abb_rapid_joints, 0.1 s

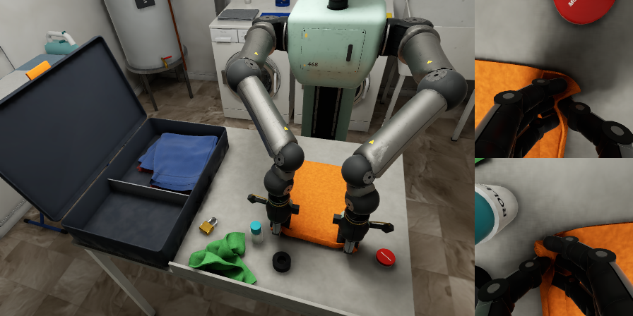R joints 96 1 -122 54 -69 26 -35, 636 -61 27, -6 -1 -100, -100 -1 6, 3, tips 0 -12 145, 23 -2 144, 0 9 147, -23 0 145. L joints 97 12 -120 59 -71 23 -41, 638 145 28, -7 0 -100, 100 0 -7, 2, tips 0 13 144, 23 4 143, 0 -7 147, -23 1 145. Torso joints 685. Base. Camera 1141 62 853, -65 -30 -70, -32 94 -10
T_ROB_R: MoveAbsJ [96.4,0.7,-122.0,54.0,-69.5,25.9,-35.4], vmax, fine, tool0;
T_ROB_R: g_MoveTo 3.0;
T_ROB_R: Set_thumb [0.0,-12.0,145.4];
T_ROB_R: Set_index [23.0,-1.5,144.5];
T_ROB_R: Set_middle [0.0,8.7,147.5];
T_ROB_R: Set_ring [-23.0,0.2,145.5];
T_ROB_L: MoveAbsJ [96.8,11.7,-120.3,59.5,-70.7,22.9,-41.4], vmax, fine, tool0;
T_ROB_L: g_MoveTo 2.2;
T_ROB_L: Set_thumb [0.0,13.2,144.4];
T_ROB_L: Set_index [23.0,4.3,143.4];
T_ROB_L: Set_middle [0.0,-6.7,146.7];
T_ROB_L: Set_ring [-23.0,1.2,144.9];
Set_torso [685.4];
Set_base [0.0,0.0,0.0];

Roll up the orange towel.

T_ROB_R: MoveAbsJ [98.2,7.0,-118.1,66.9,-66.7,15.4,-28.9], vmax, fine, tool0;
T_ROB_R: g_MoveTo 0.0;
T_ROB_R: Set_thumb [0.0,15.2,130.0];
T_ROB_R: Set_index [23.0,-9.8,140.0];
T_ROB_R: Set_middle [0.0,-8.9,139.7];
T_ROB_R: Set_ring [-23.0,-11.1,139.3];
T_ROB_L: MoveAbsJ [98.4,18.0,-117.2,71.7,-67.9,13.5,-34.9], vmax, fine, tool0;
T_ROB_L: g_MoveTo 0.0;
T_ROB_L: Set_thumb [0.0,-11.5,130.6];
T_ROB_L: Set_index [23.0,11.4,139.6];
T_ROB_L: Set_middle [0.0,9.7,139.4];
T_ROB_L: Set_ring [-23.0,11.0,139.5];
Set_base [-0.2,-0.1,0.0];
